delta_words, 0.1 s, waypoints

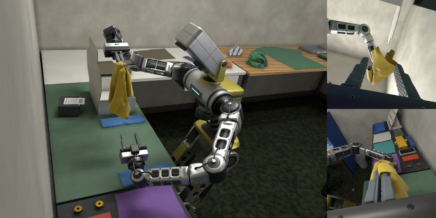R -132 459 1141, 37 40 -84, -91 0 -40, 3. L -68 720 976, -31 -25 92, -95 1 -32, 51. Base. Camera 895, 6 50 86, 99 -11 0

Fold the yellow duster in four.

R left 2 up 3 away 2 ccw 7 open 1 L down 2 tipaway 2 cw 1 tipleft 1 B500500500
